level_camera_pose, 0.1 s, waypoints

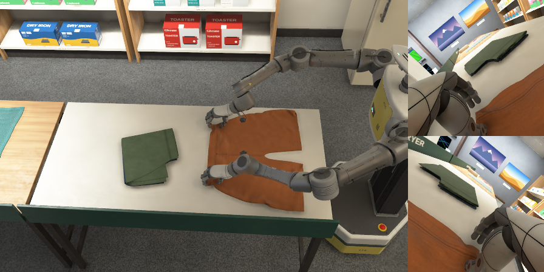R -11 1663 1343, -24 97 2, -97 -24 6, 40, tips 14 23 134, 25 79 136, 6 79 136, -11 79 131. L -31 1663 1010, -24 97 2, 97 24 -6, 40, tips 14 -23 134, 25 -79 135, 6 -79 135, -11 -79 131. Base. Camera 1693, -3 79 61, 100 4 0
R497916586476597502403476506040t500500500i500500500m500500500r500500500 L492916503476597502597524494040t500500500i500500500m500500500r500500500 B500500500

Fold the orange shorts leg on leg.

R500901585 L495902503477597502597523494040t500501500i500499500m500499500 B501500500
